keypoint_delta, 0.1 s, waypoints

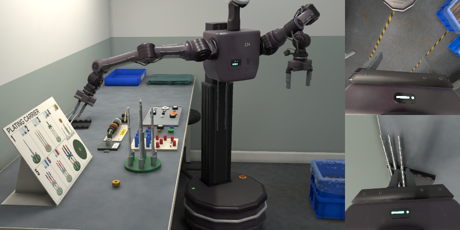R -524 611 2141, -50 84 -23, 85 52 3, 18. L 601 428 1954, 0 100 0, 91 0 42, 110. Base. Camera 659, 0 28 96, 100 1 0

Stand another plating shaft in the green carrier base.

R487522500499500499499500499 L500500500499500501499499500 B500500500
